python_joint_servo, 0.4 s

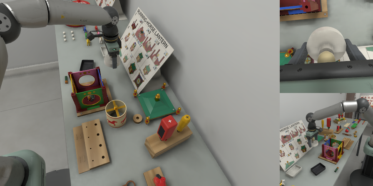R joints 30 46 -36 72 27 71 23, 434 -483 140, -1 1 -100, 100 0 -1, 81. Torso joints 442. Base. Camera -187 -355 684, 55 -27 -79, -35 -93 8
arm.servo_j([0.529, 0.807, -0.634, 1.254, 0.465, 1.236, 0.399])
arm.gripper.move(0.081)
torso.move(0.442)
base.move(0.000, 0.000, 0.000)

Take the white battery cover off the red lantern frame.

arm.servo_j([0.572, 0.978, -0.597, 1.213, 0.548, 1.108, 0.367])
arm.gripper.move(0.071)
torso.move(0.443)
